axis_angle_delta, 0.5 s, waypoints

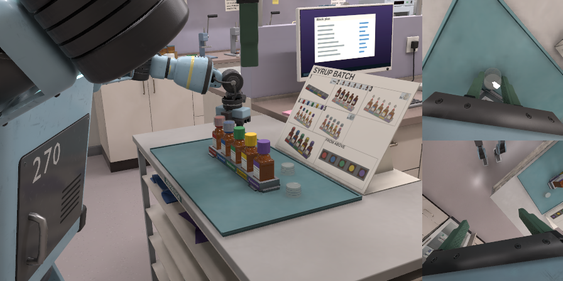R 426 -75 400, 0 0 -100, 0 100 0, 110. L 369 660 28, 0 0 -100, 82 -58 0, 37. Base. Camera 425 -631 457, -10 95 -31, 100 9 -5

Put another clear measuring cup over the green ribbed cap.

right position: 0.0 0.0 0.0
left position: 0.3 -1.9 12.2; gripper: 3.0
base: 0.0 0.0 0.0
